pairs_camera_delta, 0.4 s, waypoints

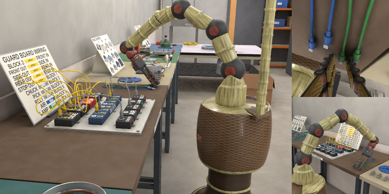R 55 -86 1944, 63 78 6, -10 1 99, 24. Base. Camera 1322, 1 -96 -27

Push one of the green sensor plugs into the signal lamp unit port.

position x=-15 y=+1 z=-1 rotation rx=-0.1 ry=+0.0 rz=+0.1 | base forward=+0 left=+0 turn_left=+0.0
